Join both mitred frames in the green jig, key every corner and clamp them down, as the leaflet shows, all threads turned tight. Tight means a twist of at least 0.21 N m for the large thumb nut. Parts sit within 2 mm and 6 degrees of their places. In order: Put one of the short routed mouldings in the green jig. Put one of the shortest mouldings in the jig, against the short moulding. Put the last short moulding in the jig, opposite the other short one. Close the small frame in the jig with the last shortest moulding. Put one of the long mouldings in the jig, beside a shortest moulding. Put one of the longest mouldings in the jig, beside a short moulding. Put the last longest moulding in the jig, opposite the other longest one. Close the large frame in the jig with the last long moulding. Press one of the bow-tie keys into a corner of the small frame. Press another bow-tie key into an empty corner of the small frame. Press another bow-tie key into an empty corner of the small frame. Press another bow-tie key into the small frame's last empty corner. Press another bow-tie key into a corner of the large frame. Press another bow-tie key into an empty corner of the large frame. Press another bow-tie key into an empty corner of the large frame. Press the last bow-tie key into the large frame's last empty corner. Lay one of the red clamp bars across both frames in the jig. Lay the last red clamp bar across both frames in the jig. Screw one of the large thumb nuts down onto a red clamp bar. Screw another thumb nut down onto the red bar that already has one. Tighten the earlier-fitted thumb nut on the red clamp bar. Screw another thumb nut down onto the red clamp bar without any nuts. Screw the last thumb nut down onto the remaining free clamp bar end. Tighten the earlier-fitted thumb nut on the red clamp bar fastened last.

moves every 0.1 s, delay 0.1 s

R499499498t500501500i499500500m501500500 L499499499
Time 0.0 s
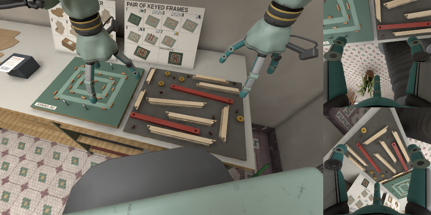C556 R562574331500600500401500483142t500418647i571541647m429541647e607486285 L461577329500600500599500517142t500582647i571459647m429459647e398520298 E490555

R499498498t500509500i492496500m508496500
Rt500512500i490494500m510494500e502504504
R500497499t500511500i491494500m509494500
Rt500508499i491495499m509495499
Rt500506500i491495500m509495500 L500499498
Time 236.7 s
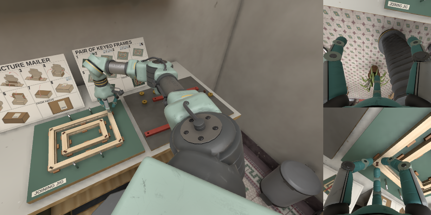C545 R434634387500600500428500431023t500480646i517510647m483509647e501570364 L396582250500600500542500591142t500582647i571459647m429459647e386524180 E435544

R501508498
R500508498501500500500
R500506498
hold
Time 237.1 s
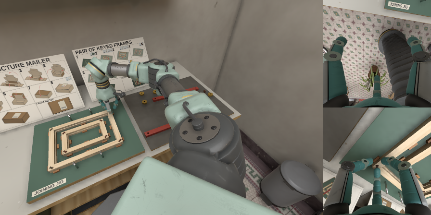C545 R434637387500600500428500431023t500480646i517510647m484509646e501572364 L396582250500600500542500591142t500582647i571459647m429459647e387524180 E435544

hold
hold
hold
hold
R503488499m499500500
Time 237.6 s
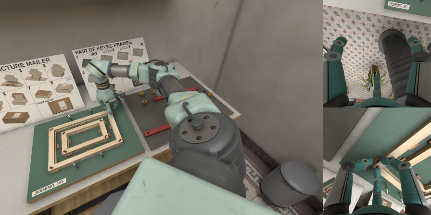C545 R434638387500600500428500431023t500480646i517510647m484510646e501572364 L396582250500600500542500591142t500582647i571459647m429459647e386524180 E435544

R508477500500501500500
R522469503500504500500
R538470507500508500500
R552477510500511500500
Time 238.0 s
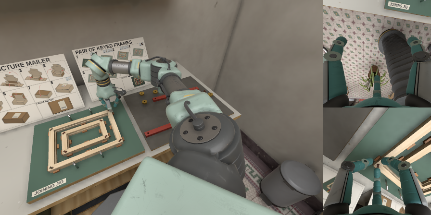C545 R438631388500600500426500432024t500480646i517510647m483510646e508568365 L396582250500600500542500591142t500582647i571459647m429459647e387524180 E435544

R560486512499512500500
R563493513499512500500
R564497514500513500500
R565498514500513500500
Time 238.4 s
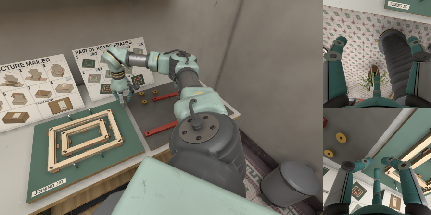C545 R458627392500600500418500443024t500480646i517510647m483510646e526563367 L396582250500600500542500591142t500582647i571459647m429459647e386524180 E435544

R566498514500513500500
R566498513500513500500
R566497513500513500500
R566498513500513500500
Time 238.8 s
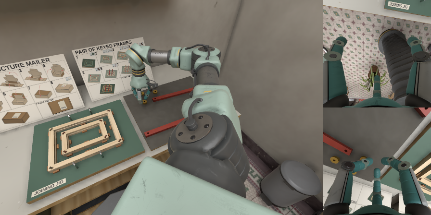C545 R480627397500600500410500457024t500480646i517510647m483510646e544556364 L396582250500600500542500591142t500582647i571459647m429459647e386524180 E435544

R566498514500513500500
R566498514500513500500
R565498514500513500500
R565498513500513500500
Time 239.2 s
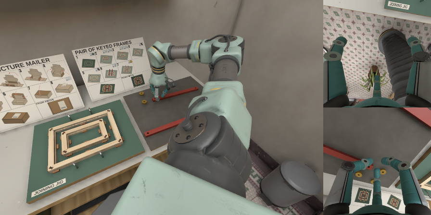C545 R502627402500600500404500471024t500480646i517510647m483510646e557546360 L396582250500600500542500591142t500582647i571459647m429459647e386524180 E435544

R566498513500513500500
R566498513500513500500
R566498514500513499500e517490489
R563500513500512499500
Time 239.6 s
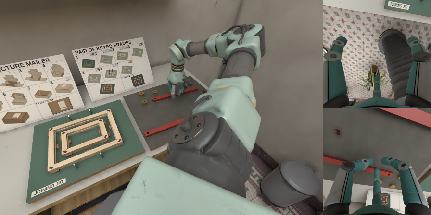C545 R524627408500600500401500486024t500480646i517510647m483510646e564539355 L395582250500600500542500591142t500582647i571459647m429459647e386524180 E435544

R559503513500511500500
R552510510500510500500
R543515509501509500500
R529519505
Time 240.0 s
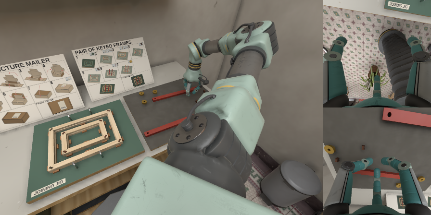C545 R544629412500600499400500499024t500480646i517510647m483510646e567539353 L395582250500600500542500591142t500582647i571459647m429459647e386524180 E435544

R517518502
R507513500500501500500
R503507499
hold
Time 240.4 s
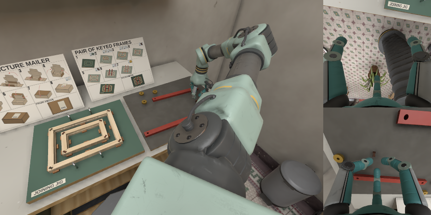C545 R549635413500600500400500503024t500480646i517510647m483510646e566541354 L395582250500600500542500591142t500582647i571459647m429459647e386524180 E435544

hold
hold
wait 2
R503503500500504500500
R505508501501507499500
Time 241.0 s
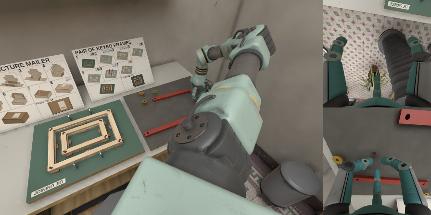C545 R550636413500600500400500503024t500480646i517510647m483510646e566541354 L395582250500600500542500591142t500582647i571459647m429459647e386524180 E435544

R506515501501510499500
R506519501501509499500
R504518500500506500500
R503515499
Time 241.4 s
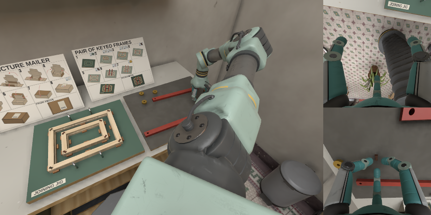C545 R551641414501600500401501514024t500480646i517510647m483510646e564544356 L395582250500600500542500591142t500582647i571459647m429459647e386524180 E435544

R501509498
R501505498
R501501499
hold
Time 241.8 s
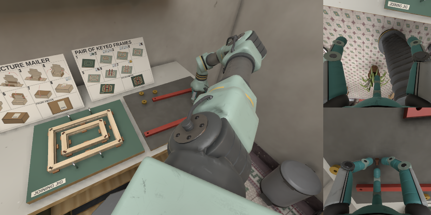C545 R552645414501600500401500515024t500480646i517510647m483510646e563546356 L395582250500600500542500591142t500582647i571459647m429459647e386524180 E435544

hold
hold
Rt500504500i495497500m504498500
hold
Rt500504500i495497499m504498500
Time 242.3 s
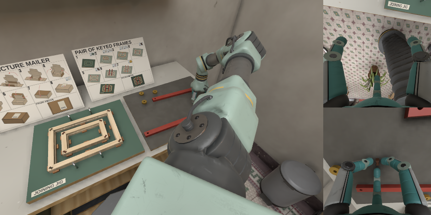C545 R552645415501600500401501515018t500483646i514508647m485508647e562546357 L395582250500600500542500591142t500582647i571459647m429459647e386524180 E435544

Rt500504500i495497499m504498500
Rt500504500i495497500m504498500
Rt500504500m504498500
Rt500504500i496498500m504498500
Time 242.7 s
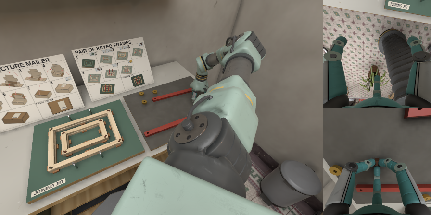C545 R552645414501600500401501515008t500487647i509505647m489506647e562546357 L395582250500600500542500591142t500582647i571459647m429459647e386524180 E435544

Rt500499500i500500499m504498500
Rt500499500i500500499m504497500
Rm505497500
Rt500502499i498498499m501499499
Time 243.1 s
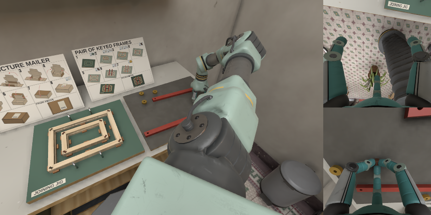C545 R552645415501600500401501515005t500487647i509506647m493504647e562546357 L395582250500600500542500591142t500582647i571459647m429459647e386524180 E435544

Rt500506498i494496497m505497497
Rm504498496
Rt500505498i494496497
Rm504498497
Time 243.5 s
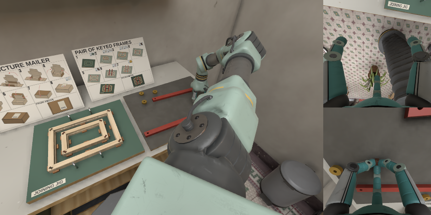C545 R552645415501600500401501515003t500488647i508505646m494503646e562546357 L395582250500600500542500591142t500582647i571459647m429459647e386524180 E435544

Ri494496497
hold
Rt500505498
R500491498
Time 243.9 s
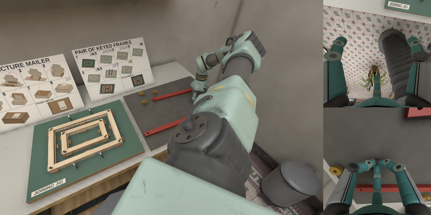C545 R552645415501600500401501515002t500488647i508505646m494503645e562546357 L395582250500600500542500591142t500582647i571459647m429459647e386524180 E435544

R500479498i494495496
R500464497t500505497
R498452496i493495496m505497497
R489450490500498500500e515478488
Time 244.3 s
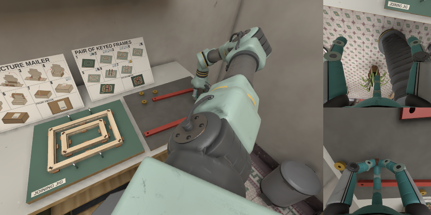C545 R552636414501600500401501515002t500488646i507505646m494503645e566541354 L395582250500600500542500591142t500582647i571459647m429459647e386524180 E435544

R474457481500496500500e513480489
R459470472500493500500t500506497
R449483466500491500500i493494495m506497497
R444492463500490500500
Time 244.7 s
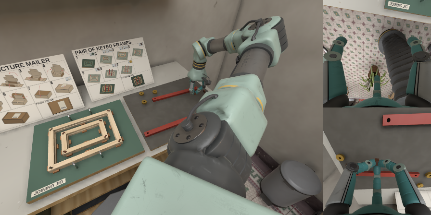C545 R540624407501600500400501508002t500488646i507505646m494503645e570534351 L395582250500600500542500591142t500582647i571459647m429459647e385524180 E435544

R442496462500490500500
R442498461500490500500
R442499460499490500500
R442499460499490500500
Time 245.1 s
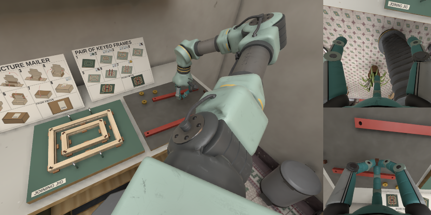C545 R520624394501600501400501496002t500488646i507505646m494503646e568533352 L395582250500600500542500591142t500582647i571459647m429459647e386524180 E435544

R441499460499490500500
R442499460500490500500
R442499460500491500500
R442499460500491500500
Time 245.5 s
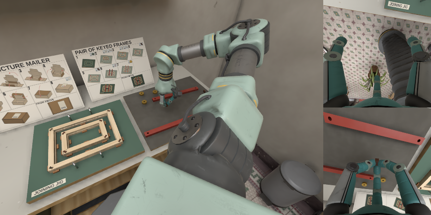C545 R500624381502600500401502485002t500488646i507505646m494503646e561539357 L395582250500600500542500591142t500582647i571459647m429459647e386524180 E435544

R441499460499490500500
R441499460499490500500
R441499461500490500500
R442499461500490500500e446545514
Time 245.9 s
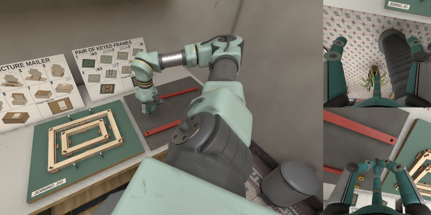C545 R480624368502600500404502474002t500488646i507505646m494503646e548554363 L396582250500600500542500591142t500582647i571459647m429459647e386524180 E435544

R442499460500490500500t500507497i492494496m505498498
R441498460500490500500
R441498460500490500500
R441499460500490500500
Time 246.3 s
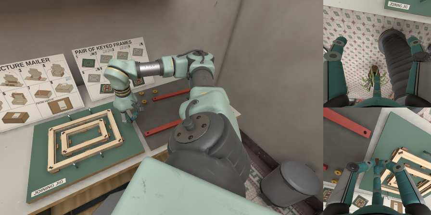C545 R460624355502600500407502462002t500489646i507505646m494503646e528566366 L396582250500600500542500591142t500582647i571459647m429459647e386524180 E435544

R442499460500490500500
R442499460500490500500
R442499460500490500500
R442499461500490500500
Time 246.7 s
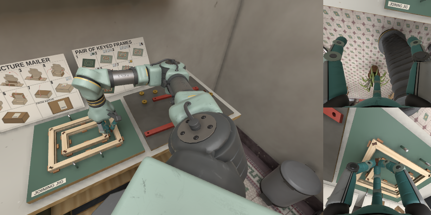C545 R440624342503600500413502452002t500489646i507505646m494503646e505573364 L396582250500600500542500591142t500582647i571459647m429459647e386524180 E435544

R442498461499490500500
R442498460499490500500
R442499460500490500500e433497472
R442499460500490500500e436492470
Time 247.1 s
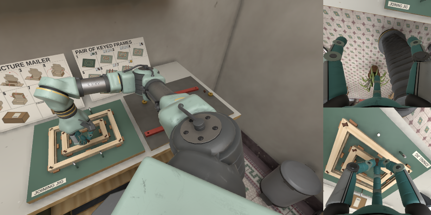C545 R420624329504600499419503442002t500489646i507505646m494503646e482574357 L396582250500600500542500591142t500582647i571459647m429459647e387524180 E435544

R443499462500490500500
R446501464500491500500
R451505466500492501500
R460508472500493501500
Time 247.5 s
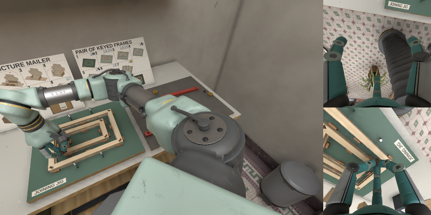C545 R401625317505600500426503433002t500489646i507505646m494503646e463571345 L396582250500600500542500591142t500582647i571459647m429459647e387524180 E435544

R473512480500495501500t499506497i492493494
R485512489e483503483
R494509495e490499491
R498504498
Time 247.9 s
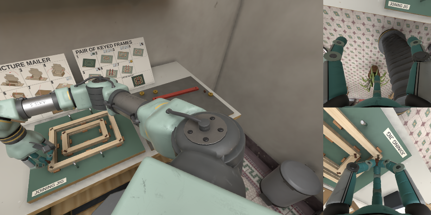C545 R393630311504600500429503430002t500489646i507505646m494503646e456572339 L396582250500600500542500591142t500582647i571459647m429459647e387524181 E435544

hold
hold
hold
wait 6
R502499500
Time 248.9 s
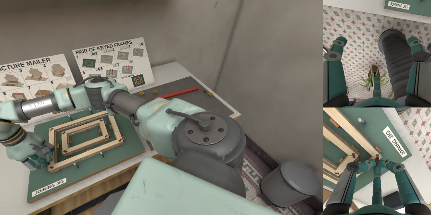C545 R393630311504600500429502430002t500489646i507505646m494503646e456572339 L396582250500600500542500591142t500582647i571459647m429459647e387524180 E435544

hold
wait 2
R501505499500499500500
R500511499
R500516499
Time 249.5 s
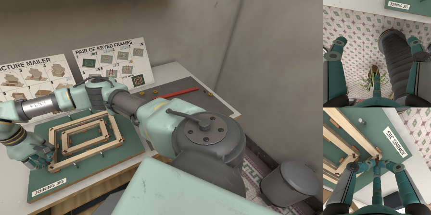C545 R393631311504600500429502429002t500489646i507505646m494503646e456573339 L396582250500600500542500591142t500582647i571459647m429459647e387524180 E435544

R499515499
R500510499499500500500
R500505499
hold
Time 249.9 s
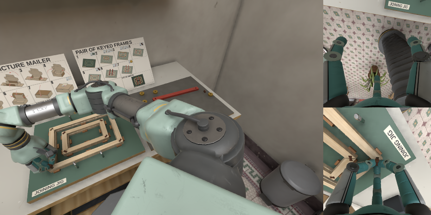C545 R393636311504600499429502429002t500489646i507505646m494503646e456575338 L396582250500600500542500591142t500582647i571459647m429459647e387524180 E435544

hold
hold
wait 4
R501500500501500501500
R501501499
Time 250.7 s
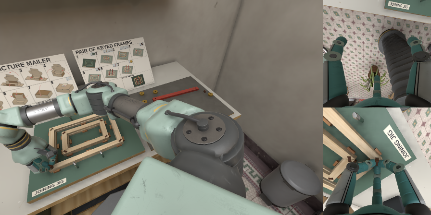C545 R392637311504600499429502429002t500489646i507505646m494503646e456576338 L396582250500600500542500591142t500582647i571459647m429459647e387524180 E435544

R500501499501498501500
R500501498500497500500
R501500500500501500500
R502500501500505500500
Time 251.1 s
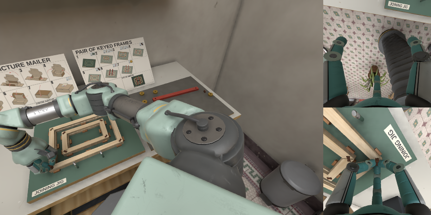C545 R392637311503600499431502428002t500489646i507505646m494503646e456576337 L396582250500600500542500591142t500582647i571459647m429459647e387524180 E435544

R502499501500502500500
R502499499500497500500
R501499499500499500500
R500500499500503500500
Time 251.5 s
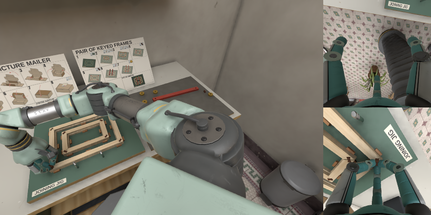C545 R393638311504600499430502429002t500489646i507505646m494503646e456576338 L396582250500600500542500591142t500582647i571459647m429459647e387524180 E435544

hold
R501500499500500500500
R502499500500497501500
hold
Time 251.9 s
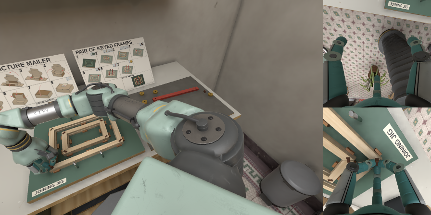C545 R392638311503600499429502430002t500489646i507505646m494503646e456577338 L396582250500600500542500591142t500582647i571459647m429459647e387524180 E435544

hold
R501499499500500500500
hold
hold
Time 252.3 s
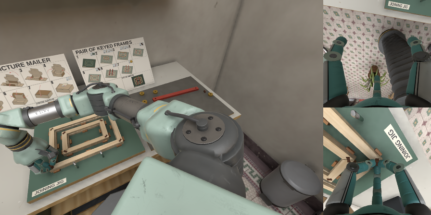C545 R392638311503600499430502429002t500489646i507505646m494503646e456577338 L396582250500600500542500591142t500582647i571459647m429459647e387524180 E435544

Rt499505498i494495496m504498498
Rt500502499i498498498m501500499
Rt500499500i501500500m499500500
Rt500498500i502501500m498501500
Rt500496500i502501500m497502500
